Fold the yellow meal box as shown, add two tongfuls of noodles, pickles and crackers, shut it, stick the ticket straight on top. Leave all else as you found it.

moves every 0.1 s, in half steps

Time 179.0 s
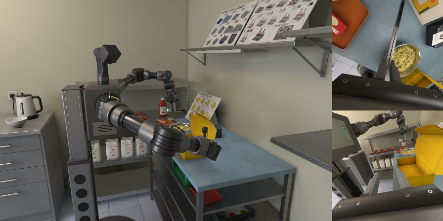C514 R526615534457511590590499543044e498577437 L512615693516595475574471439011e440543711

L519434456424436508500
R499500501 L522440448422436509500
L524448442422436509500
L529458435422436509500
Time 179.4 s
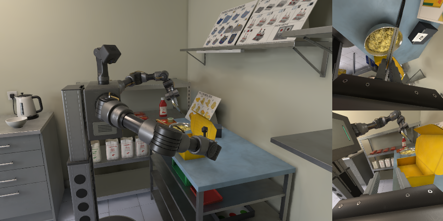C514 R526615534457511590590499543044e499577437 L517604682531573439591460497011e434550715

L532466432424436508500
L534474427422434506500
L536478422422434506500
L537480418422434506500
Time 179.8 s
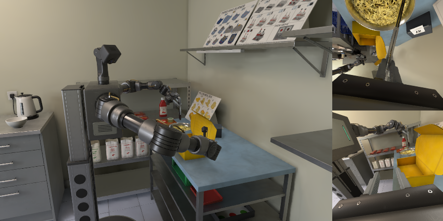C514 R526615534457511590590499543044e499577437 L524599667558540429581480555011e420568720

L535478424425438507500
L520484452450460504500
L506492480477484500500
hold
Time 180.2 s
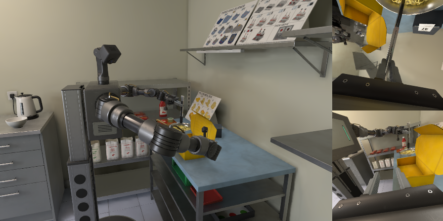C514 R526615534457511590590499543044e498577437 L528597659573522436566500575011e415578720

hold
hold
L500532497501500501514
L500560497
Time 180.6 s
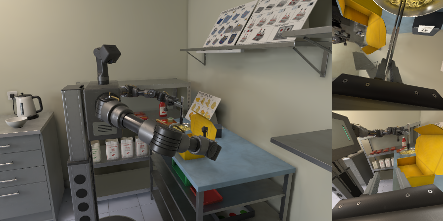C514 R526615534457511590590499543044e499577437 L528601659573523436566500575021e415579720

L500570500500500500500e504520496
L500560503
L500554500
L499550499500500500490
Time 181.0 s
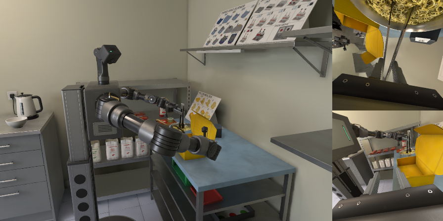C514 R526615534457511590590499543044e499577437 L528613659573522436566500575026e416583719

L500532500500500500490
L500512500500500500490
L500502500500500500491
L500500500500500500491
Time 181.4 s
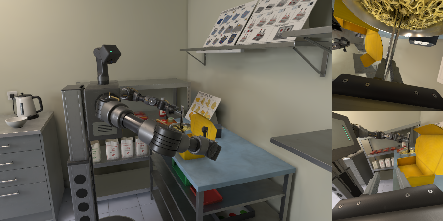C514 R526615534457511590590499543044e498577437 L528616659573522435566500575013e416585718

L500500500500500500493
L500500500500500500494
L500498500500498500494
L500498500500498500494
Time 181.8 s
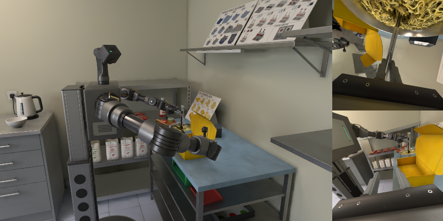C514 R526615534457511590590499543044e498577437 L528616659574522436566500575011e416585718

L500498500500500500494
L500494500
L500468500
L500438500
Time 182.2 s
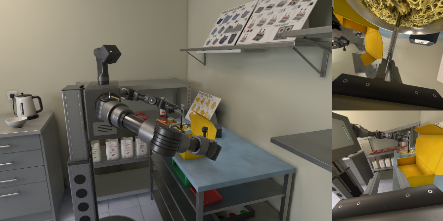C514 R526615534457511590590499543044e498577437 L528612659573522436566500575011e416584719

L499412499
L497402497
L497396494
L497396483
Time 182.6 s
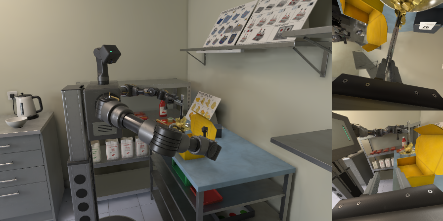C514 R526615534457511590590499543044e499577437 L528592658573522436566500575011e415577720

L492418446e517472500
L487442407e534482495
L481470378e548494489
L480486368
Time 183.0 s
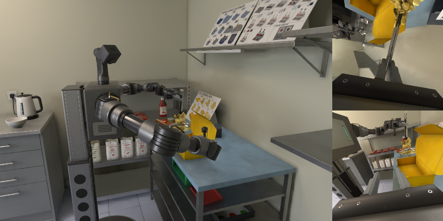C514 R526615534457511590590499543044e499577437 L526582642573523436566500575011e421573719

L480492365
L481494375
L486496421
L493496470
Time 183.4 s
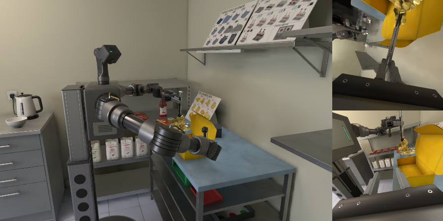C514 R526615534457511590590499543044e498577437 L522581618573522436566500575011e435575714

hold
hold
hold
hold
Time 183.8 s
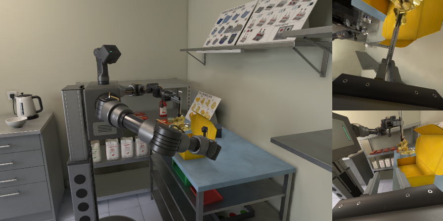C514 R526615534457511590590499543044e499577437 L522581618573522436566500575011e435575714

hold
hold
hold
hold
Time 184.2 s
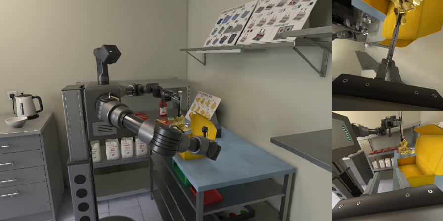C514 R526615534457511590590499543044e498577437 L522581618573522436566500575011e435575714

hold
hold
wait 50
L501500490501500499500
L507504445511500492500
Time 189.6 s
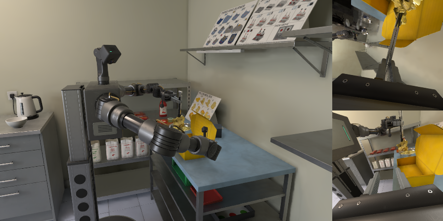C514 R526615534457511590590499543044e498577437 L522581618573522436566500575011e436575714

L515508393520500483500
L519512360524500479500e632514418
L520514352526500478500
L517510357526500478500
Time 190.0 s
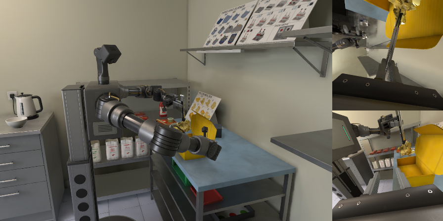C514 R526615534457511590590499543044e499576437 L526583593576522439564479574011e459578699

L514512360526500478500
L515526367527500476500e590546369
L515546376527500476500e559582375
L511576408521500482500e511626405
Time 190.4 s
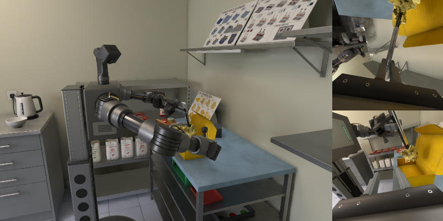C514 R526615534457511590590499543044e499577437 L529588566580520443559456567011e478588673

L505600445517500486500e471648436
L503606477511498489500e452634460
L503598492507498490500e454602473
L506582497
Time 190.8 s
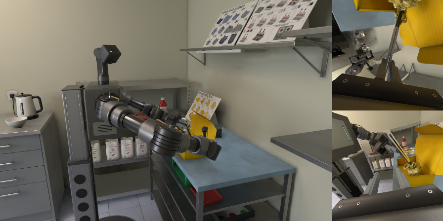C514 R526615534457511590590499543044e499577437 L530606558581520445556446563011e471612663

L507572499503500497510
L506550500
L503524503
hold
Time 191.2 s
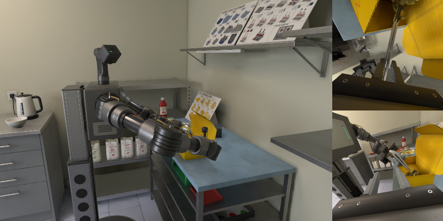C514 R526615534457511590590499543044e498577437 L531619558582519445555444562021e467619662

hold
hold
hold
L499500501500500500479
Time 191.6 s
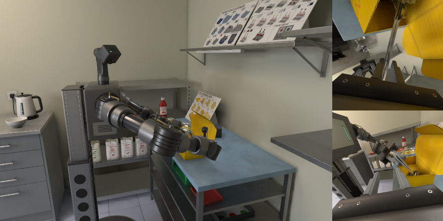C514 R526615534457511590590499543044e498577437 L531619558582519445555444562021e467619662

L499500501
hold
hold
hold
hold
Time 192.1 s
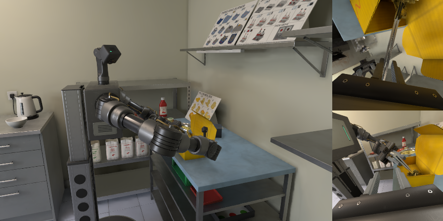C514 R526615534457511590590499543044e498577437 L531619558582519445555444562021e467619662

hold
hold
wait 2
L500500500500500500509
hold
